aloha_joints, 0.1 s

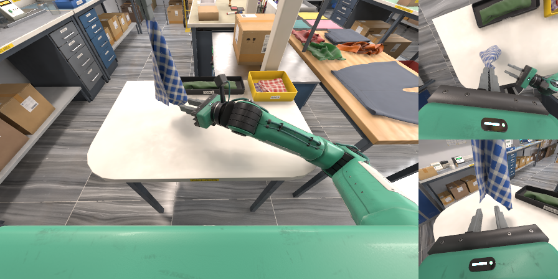R joints 53 28 -61 127 27 -51 37, 530 72 158, 57 78 -26, 81 -59 1, 29. L joints 141 26 -119 83 127 -87 21, 610 153 382, 18 0 -98, -42 -90 -8, 2. Torso joints 525. Base. Head 0 52. Camera 128 0 489, 61 0 -79, 0 -100 0
[2.466, 0.461, -2.080, 1.454, 2.209, -1.520, 0.368, 0.02, 0.931, 0.492, -1.059, 2.221, 0.477, -0.895, 0.649, 0.26, 0.525, 0.000, 0.000, 0.000, -0.001, 0.908]

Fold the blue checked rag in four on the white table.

[2.468, 0.461, -2.079, 1.456, 2.210, -1.521, 0.371, 0.00, 0.963, 0.508, -1.094, 2.222, 0.468, -0.879, 0.688, 0.26, 0.525, 0.000, 0.000, 0.001, -0.001, 0.908]
